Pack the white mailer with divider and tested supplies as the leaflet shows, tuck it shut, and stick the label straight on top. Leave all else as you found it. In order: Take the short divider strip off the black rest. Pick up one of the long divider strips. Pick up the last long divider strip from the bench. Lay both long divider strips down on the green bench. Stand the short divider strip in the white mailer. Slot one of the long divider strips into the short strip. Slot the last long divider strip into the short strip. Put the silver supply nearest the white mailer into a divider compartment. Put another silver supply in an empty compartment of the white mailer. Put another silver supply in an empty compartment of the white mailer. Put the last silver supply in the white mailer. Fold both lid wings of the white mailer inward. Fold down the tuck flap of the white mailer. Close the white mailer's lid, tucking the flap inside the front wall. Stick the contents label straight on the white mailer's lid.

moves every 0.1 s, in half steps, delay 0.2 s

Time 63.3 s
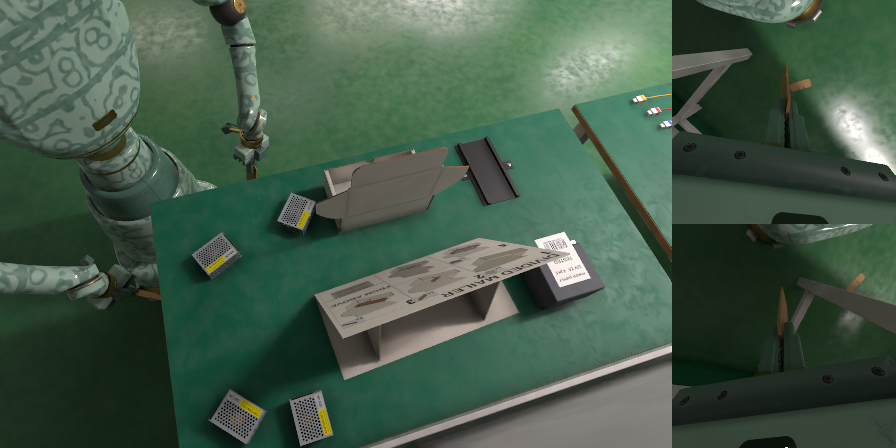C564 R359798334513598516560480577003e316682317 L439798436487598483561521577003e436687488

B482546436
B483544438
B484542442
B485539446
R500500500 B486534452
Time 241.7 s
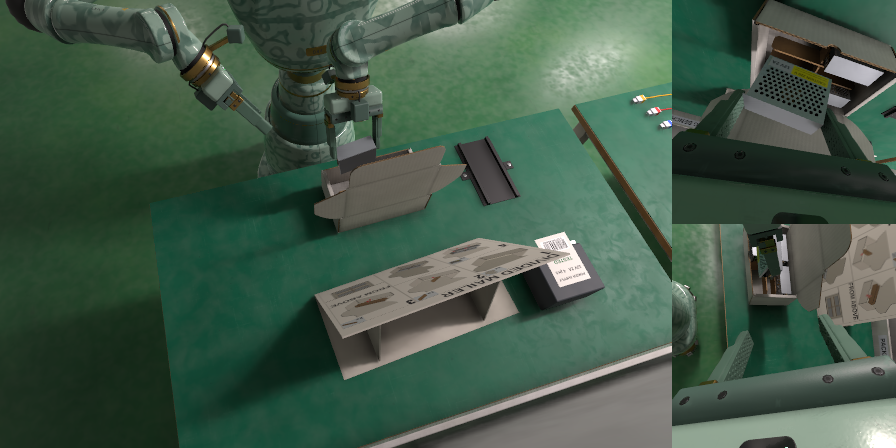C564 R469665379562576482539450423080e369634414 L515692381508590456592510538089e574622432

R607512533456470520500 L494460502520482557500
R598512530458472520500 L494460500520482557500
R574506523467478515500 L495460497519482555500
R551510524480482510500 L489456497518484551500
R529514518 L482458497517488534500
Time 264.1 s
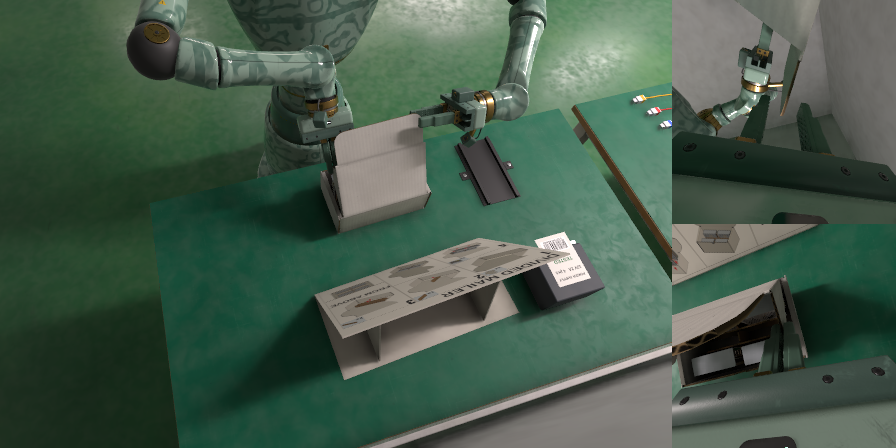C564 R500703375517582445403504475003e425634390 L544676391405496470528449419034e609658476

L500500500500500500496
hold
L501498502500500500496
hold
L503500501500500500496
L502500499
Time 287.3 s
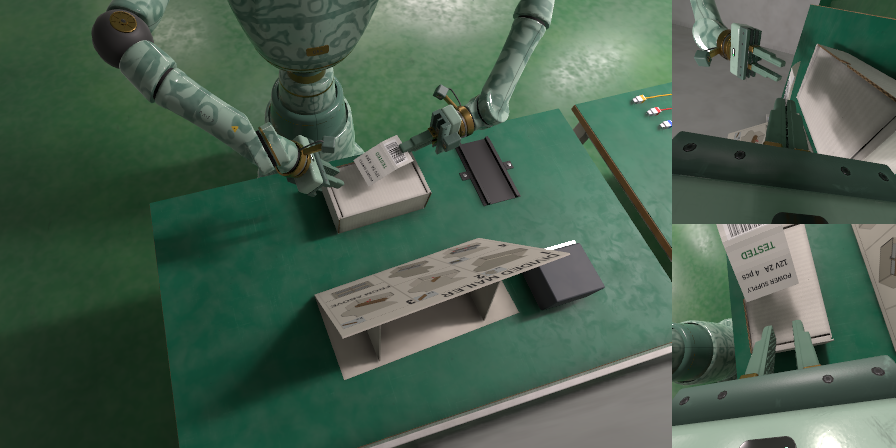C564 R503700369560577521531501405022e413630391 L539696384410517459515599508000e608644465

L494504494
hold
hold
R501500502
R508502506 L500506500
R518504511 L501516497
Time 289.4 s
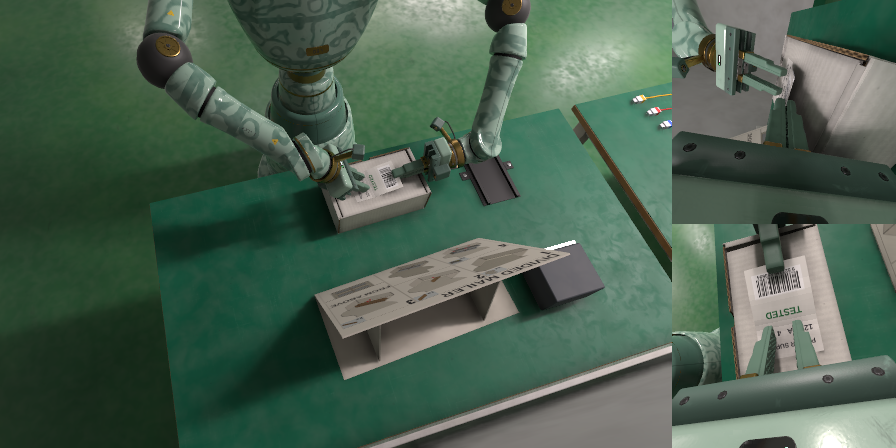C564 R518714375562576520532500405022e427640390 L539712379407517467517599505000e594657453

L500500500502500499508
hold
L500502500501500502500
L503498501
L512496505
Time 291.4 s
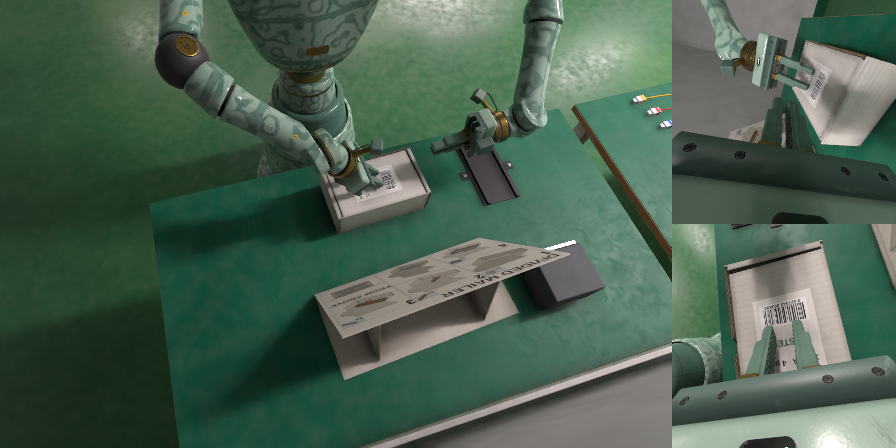C564 R527714378561577520532500405021e434641391 L558695386407517466516599505006e607644464

R505500503
R514496506
R529490512 L501498502
R536490516
R536502516
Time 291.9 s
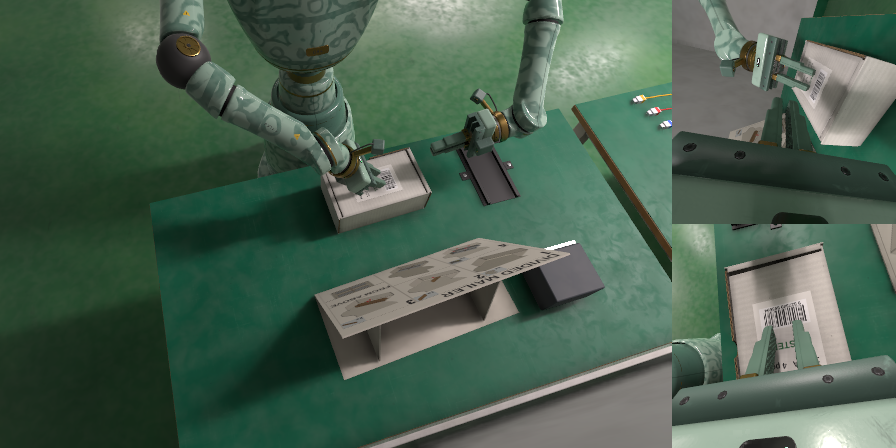C564 R528714378561577520532500405022e435640391 L558695386407517466516599505006e607644464

R528512510
R514512504
R503510503
hold
R501506502
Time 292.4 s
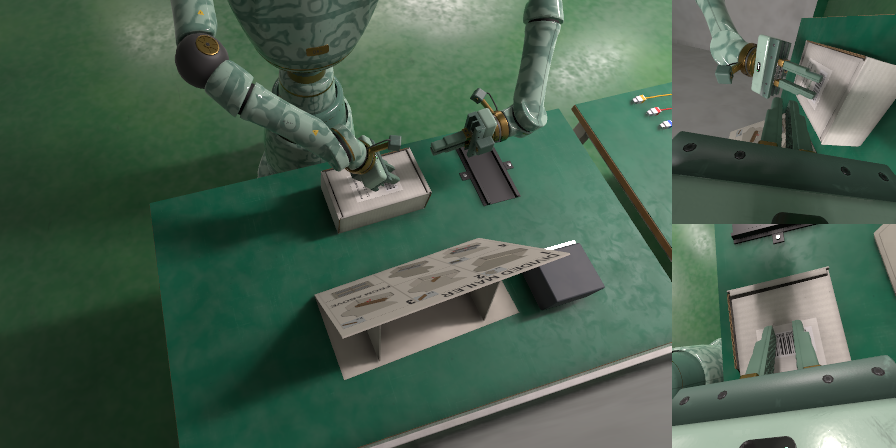C564 R536714381561577520532500405022e442642392 L558695387407517466516599505006e607644464

R499502503
R489494499
R470488493
R448486483
R431494475e443486491
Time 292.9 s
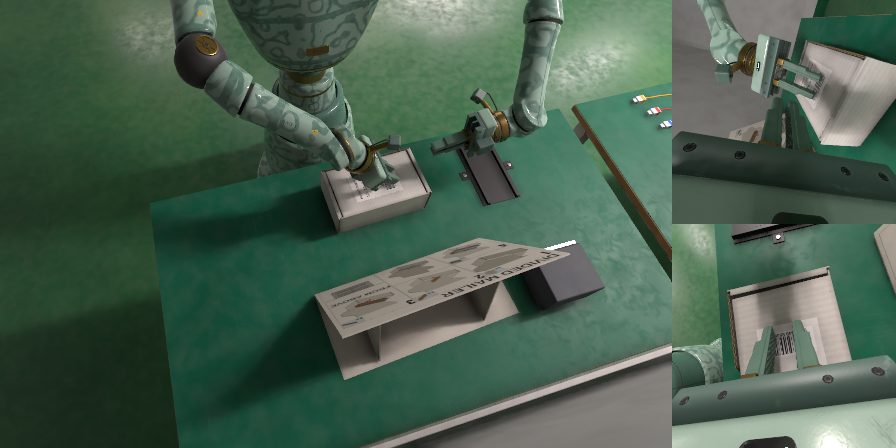C564 R535714380561577520532500405022e439640392 L558695386407517466516599505006e607644464

R431502475
R447510483
R468514491
R486512496
R496510499
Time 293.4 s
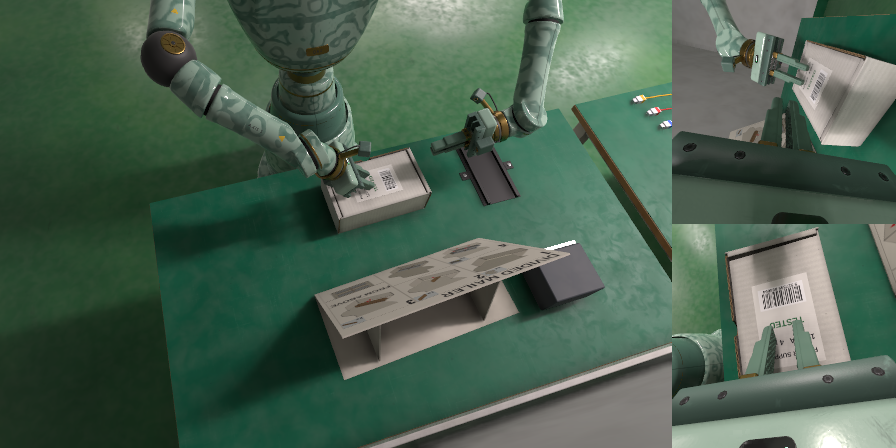C564 R520714376561576520532500405022e428639390 L558695386407517466516599505006e607644464

hold
hold
hold
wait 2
L499500496
hold
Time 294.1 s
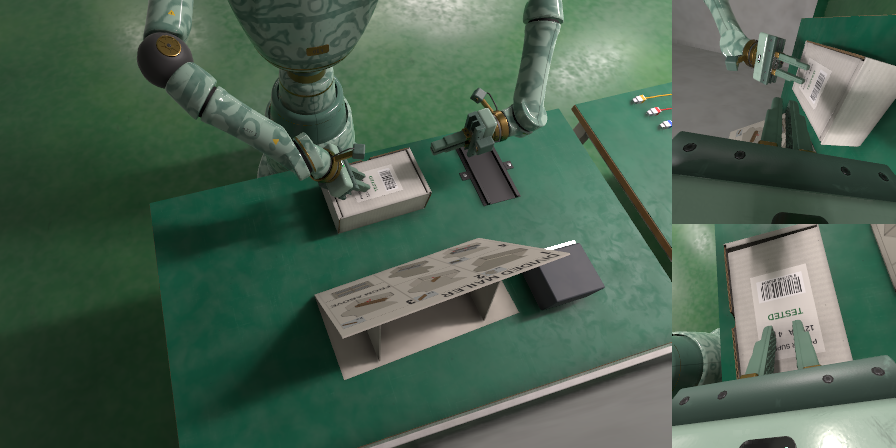C564 R519714375562576520532499405022e427640390 L558695387407517466516599505006e607644464

hold
hold
R496500499 L503492501500500500508
R493488498501500504508 L505484503499500498527
R486462496 L512472505
R479438494500500500513 L517464507500500500519
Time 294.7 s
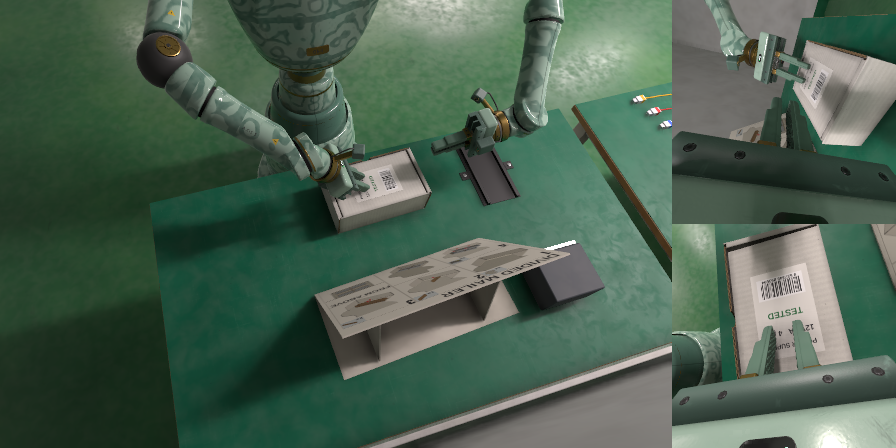C564 R518714375561576521532500405024e426640390 L559694386407517466516599505023e607644464

R469424489 L518458509
R460418485500500500513 L518460509500500500507
R457416484 L514468506
R460422485501500502504 L508480504
R469442489 L503492503
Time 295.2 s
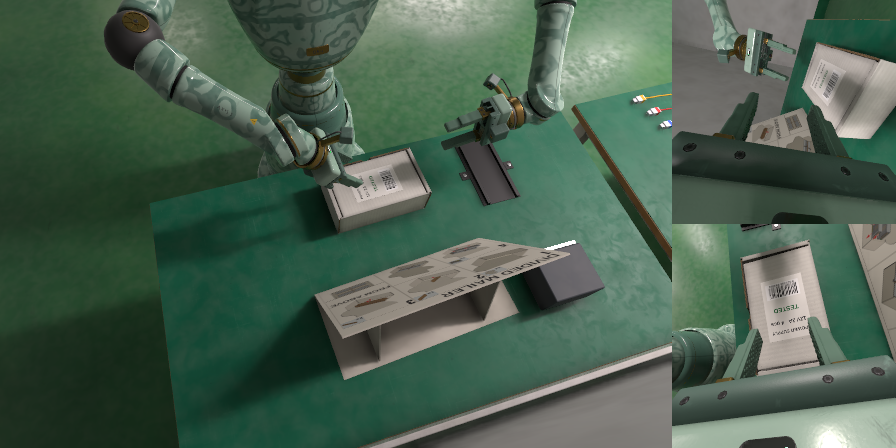C564 R510696372561576520532500405056e418629390 L563685388408517466516598505059e610638468

R481462493
R491482499
R498494501 L500498500
hold
hold
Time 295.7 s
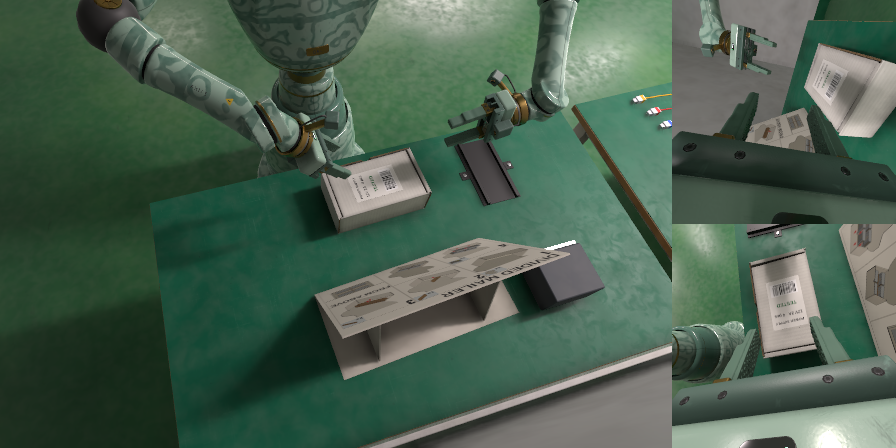C564 R504685370561577521532500405060e411621391 L564683388407517466516599505059e611637469

R506510500500500500495
R513526500500500500483e518510496
R523546501e526520496
R532562501499500498486
R536574501
R535576499500500500493
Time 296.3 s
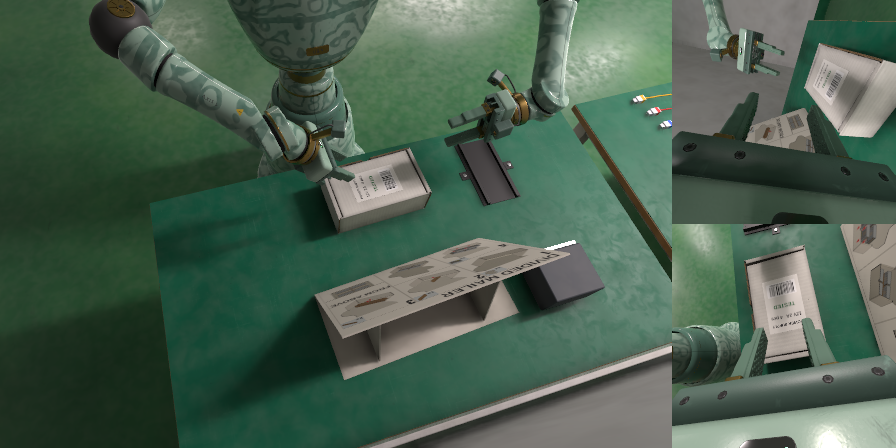C564 R508692370561577521532500405030e415624390 L564683388407517466516599505059e611637469

R528572502
R520564502
R511550501
R502536499
R500522500
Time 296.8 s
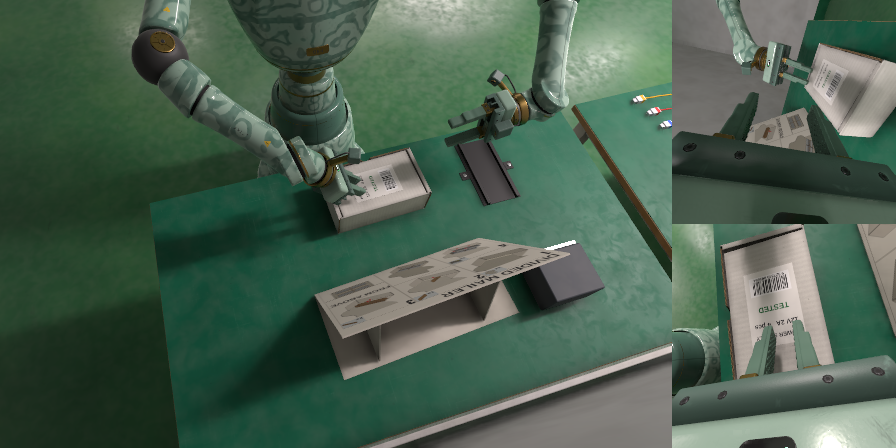C564 R516711370561576521532501405022e425638390 L564683388407517466516599505059e611637469

R498510501
R499510503
hold
hold
hold
R498502501
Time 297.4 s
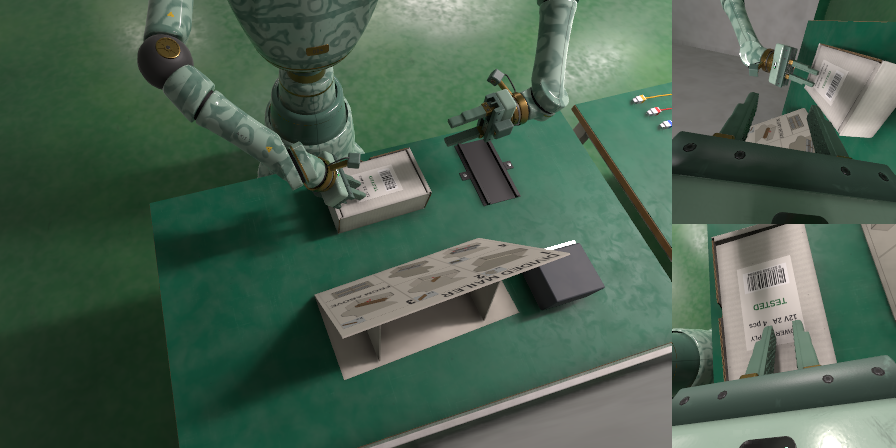C564 R516714370562576520532499405022e426641391 L564683388407517466516599505059e611637469

R496490501501500502508
R490466501
R482438502500500500520
R471422503
R465416501500500500512e458436499
R465416501
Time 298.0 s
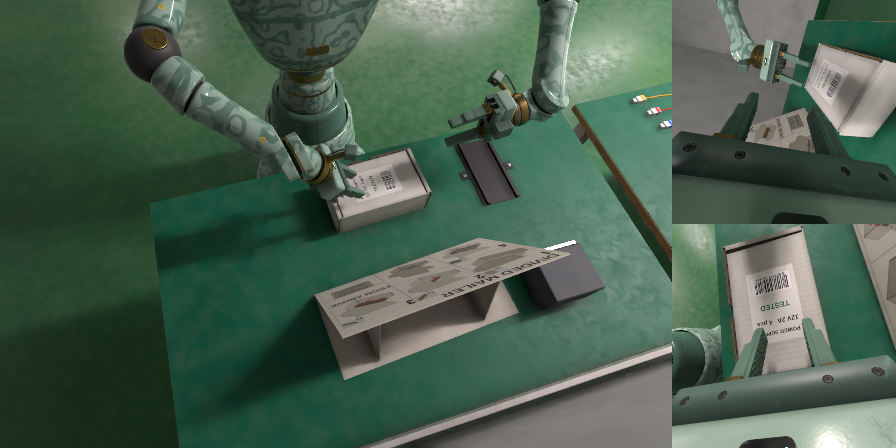C564 R513705370561576520532500405043e423636390 L564683388407517466516599505059e611637469

R467420502501500502505
R473440502
R484462501
R492480500
hold
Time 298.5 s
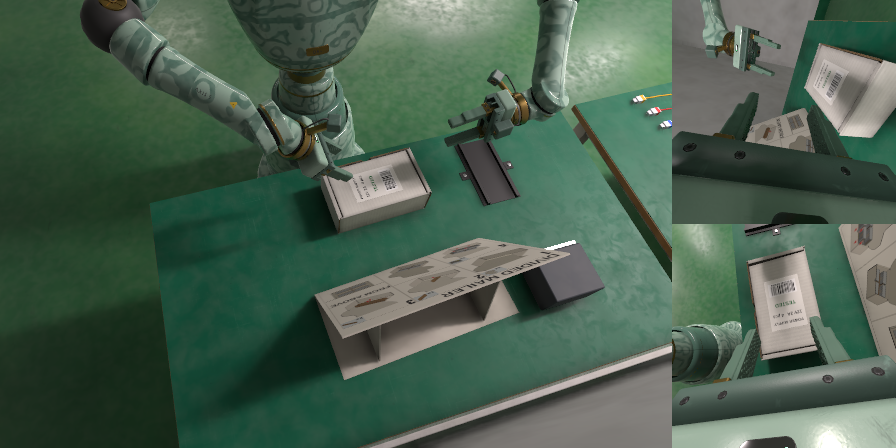C564 R505686370561577520531500405060e412622391 L564683388407517466516599505059e611637469

hold
hold
hold
hold
hold
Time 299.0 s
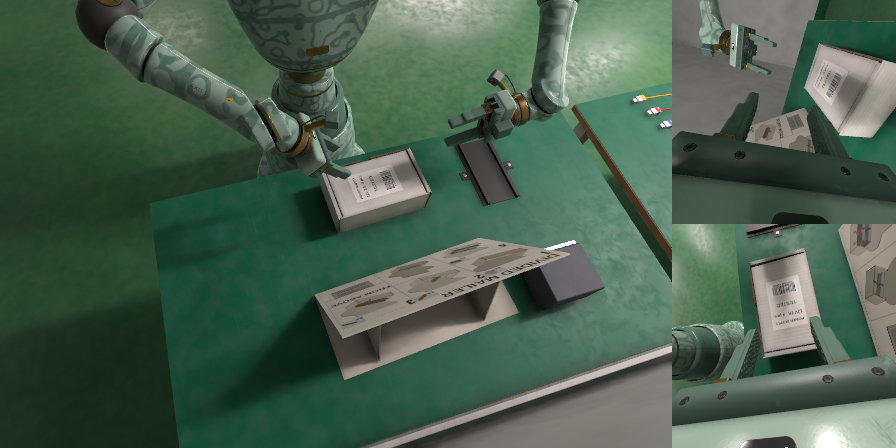C564 R504684370561577520532500405060e411620391 L564683388407517466516599505059e611637469

hold
hold
hold
hold
hold
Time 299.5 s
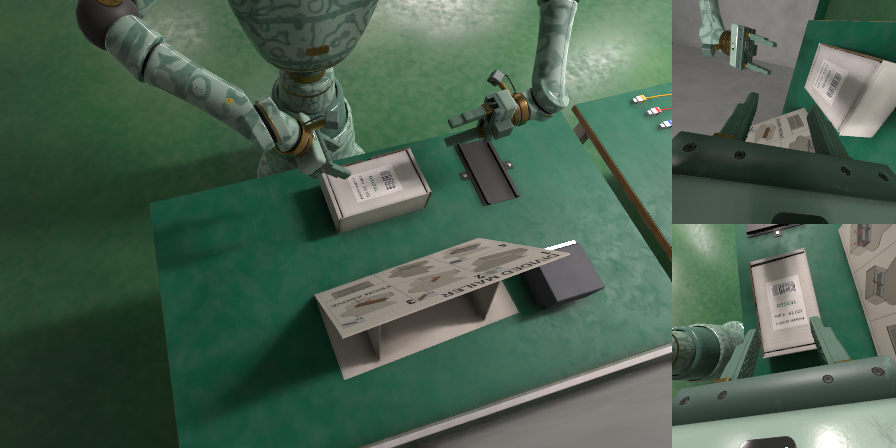C564 R504685370561577520532500405060e411620391 L564683388407517466516599505059e611637469

done
